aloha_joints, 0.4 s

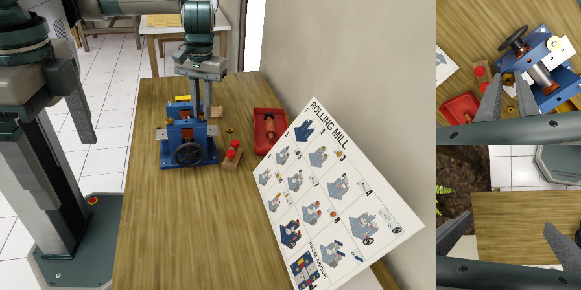R joints 12 110 7 125 -63 93 -145, 368 -477 1139, 0 0 -100, 0 100 0, 128. L joints 91 5 -86 95 92 -94 159, 536 -90 989, 0 0 -100, -93 36 0, 21. Torso joints 697. Base. Camera 593 -789 1424, -1 79 -62, 100 2 0
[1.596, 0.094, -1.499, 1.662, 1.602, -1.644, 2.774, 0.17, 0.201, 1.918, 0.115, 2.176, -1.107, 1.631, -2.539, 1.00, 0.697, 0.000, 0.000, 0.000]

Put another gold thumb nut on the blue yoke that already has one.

[1.586, 0.097, -1.506, 1.666, 1.591, -1.637, 2.775, 0.09, 0.202, 1.918, 0.115, 2.176, -1.107, 1.631, -2.539, 1.00, 0.697, 0.000, 0.000, 0.000]
